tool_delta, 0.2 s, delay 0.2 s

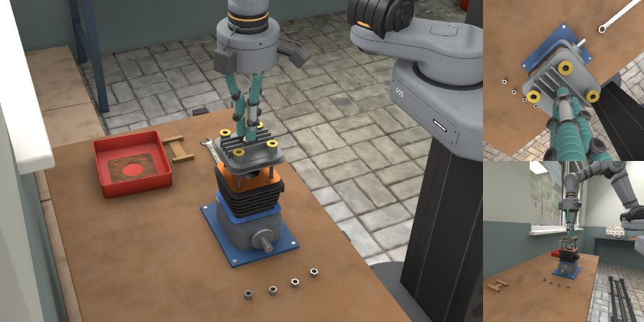R 11 614 897, 1 100 0, -39 0 92, 10. Base. Camera 852, 0 61 80, 100 0 0

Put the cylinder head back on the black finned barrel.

R500500506500500500490
